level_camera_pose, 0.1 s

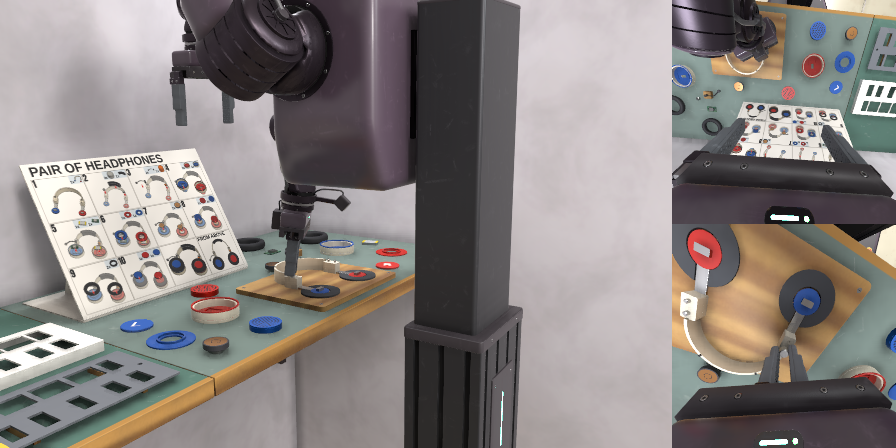R -93 327 1205, -13 99 2, -7 1 -100, 13. L -246 34 1209, 0 100 0, -56 0 -83, 110. Base. Camera 375, 0 20 98, 100 1 0
R477582551487599502493501400013 L439509552500600500444500417110 B500500500

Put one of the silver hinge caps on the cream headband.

R477582551488599502493501400028 L438509552500600500444500417110
